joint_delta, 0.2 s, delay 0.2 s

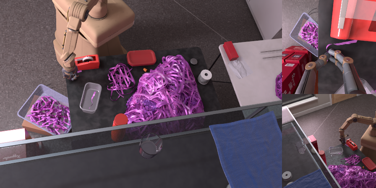R joints 60 63 83 -14 43 -137, 229 -308 15, -5 2 -100, 37 93 0, 0, tips 0 -4 123, 10 6 124, -10 7 124. Torso joints 171. Camera 914 -679 1445, -24 38 -89, 66 74 14

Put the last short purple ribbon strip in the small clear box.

R500494503499504499500t500505499i500494499m500493500
